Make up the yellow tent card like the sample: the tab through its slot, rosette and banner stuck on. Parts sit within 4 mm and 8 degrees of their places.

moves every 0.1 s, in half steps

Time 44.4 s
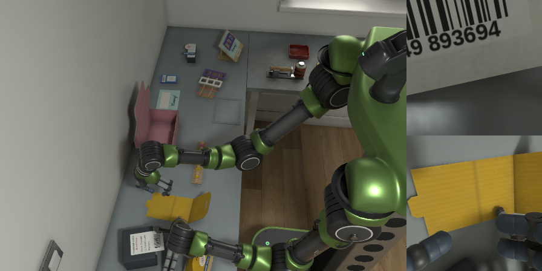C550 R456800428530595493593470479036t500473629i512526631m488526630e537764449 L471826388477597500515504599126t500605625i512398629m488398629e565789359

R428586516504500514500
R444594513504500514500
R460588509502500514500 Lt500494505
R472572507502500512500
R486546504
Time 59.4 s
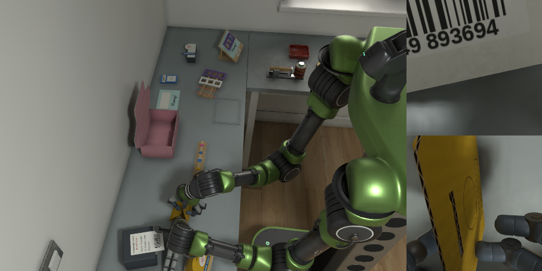C550 R483811416493600501597507476032t500467636i512525629m488507629e575786450 L471826388477597500514503599126t500603627i512398629m488398629e565789359

hold
hold
Rm500493496
hold
Lt500495504
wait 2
Lt500495504
Rt500503499m500493497
R498500502t500501499i500501501m500495498
R496500502t500500499i500502501m500496499 Lt500495504
R492500504t500499500
R490500504i500502501m500497500
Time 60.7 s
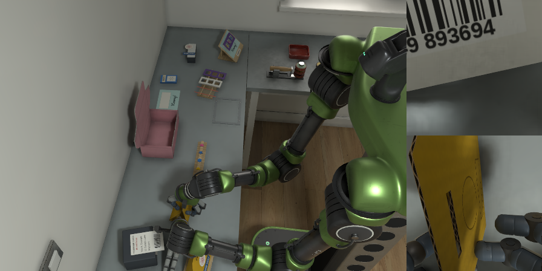C550 R482811416492600501597507475033t500466635i512525630m488506629e574786450 L471826389477597500514503599126t500603627i512398629m488398629e565789359

R492500504t500500499
R492500502i500501500
R492500502t500500499
R492500502 Lt500496504
R492500502
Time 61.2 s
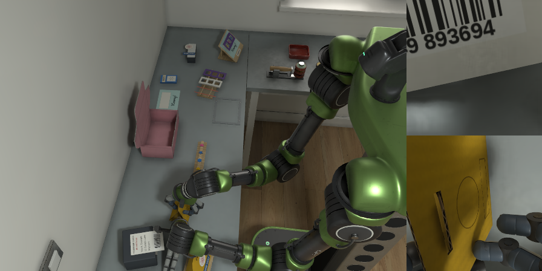C550 R480811417493600501597507475033t500465635i512527630m488505629e573786450 L471826389477597500514503599126t500603627i512398629m488398629e565789359

R492500502t500500499m500499500
R492498504 Lt500494505
R492498504 Lt500493506
R492498504m500499500
R492500504 Lt500492506
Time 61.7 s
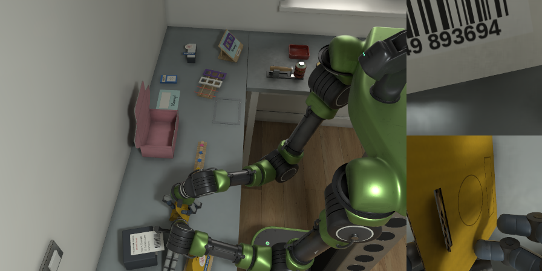C550 R478811417493600501597507476034t500465634i512527630m488507631e572785450 L471826388477597500514503599126t500604625i512398629m488398629e565789359

hold
Lt500492506
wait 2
Lt500495504
hold
R496500502t500503500i500499500m500495498
Lt500495504
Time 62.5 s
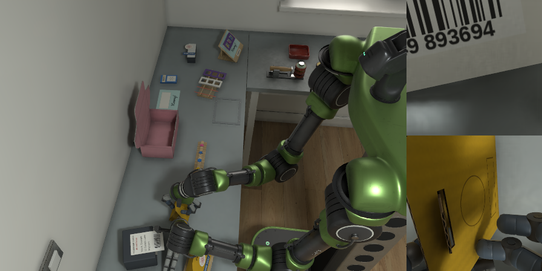C550 R478811417493600501597507476035t500466634i512527630m488508631e571785450 L471826389477597500514503599126t500602627i512398629m488398629e565789359

R496500502 Lt500495504
R496502502t500501499i500499500 Lt500496504
hold
hold
hold
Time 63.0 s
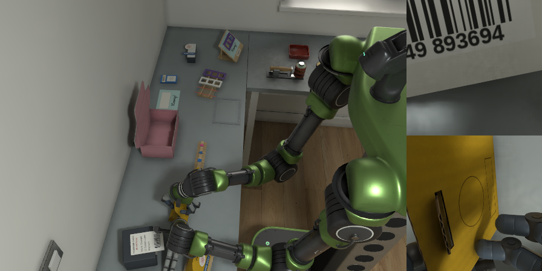C550 R477811417493600501597507476031t500468633i512525630m488508631e571785449 L470826388477597500513503599126t500604626i512398629m488398629e565789359

Lt500494505
hold
R498500502
Lt500493505
hold
Rt500499501i500501501m500499500
R498500502t500497502i500506504m500513504 Lt500495504
R498488502t500494503i500511507m500520506 L504506498
R500474502t500495503i500511507m500526506 L504498496t500496503
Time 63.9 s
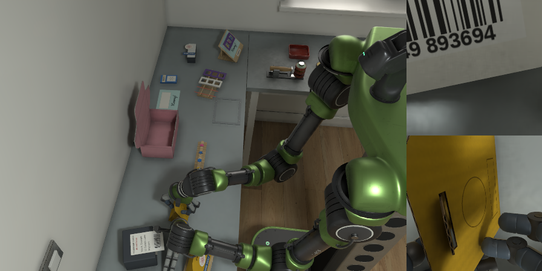C550 R477811417493600501597507475041t500465635i512530634m488517635e570785449 L470826389477597500513503599126t500602628i512398629m488398629e565789359

R502448500t500496502m500521503 L504490496t500496503
R502428500m500513501 L502486496
R502418498 L498484490t500498502
R502420498 L495480478t500500501
R504444500 L491476464t500501499
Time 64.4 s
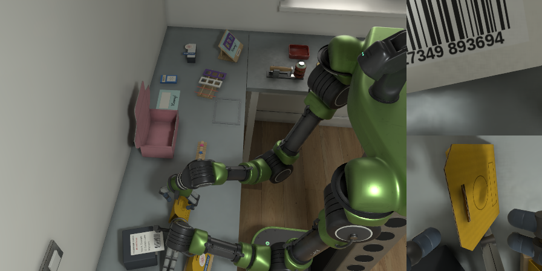C550 R477796417492600501597507475058t500462637i512537638m488537638e566783447 L470823386477597497514506599126t500599630i512398629m488398629e564788359

R502470500 L489474456t500503497
L491478464t500503497
R502496502
Lt500502498
hold
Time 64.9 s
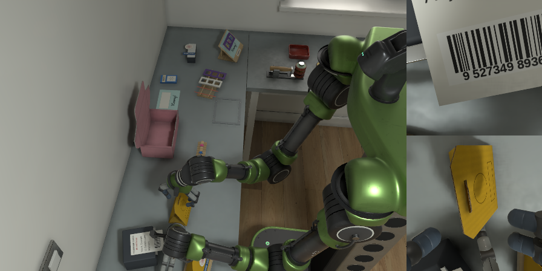C550 R477792417493600501597507475058t500462637i512537638m488537638e564782446 L468819380477597496514507599126t500602628i512398629m488398629e562788358

hold
R495500522502506496500t500502498i500499498m500499498 L486476506496512512500t500499501i500502501m500502501
R487500544502512494500t500505493i500495493m500495493 L468454509493524524500t500490508i500511507m500511507
R478500567504520490500 L450432515491536536500t500487509i500513508m500513508
R474500581506524488500t500505495i500495495m500495495 L442422517489542540500i500513508m500513508
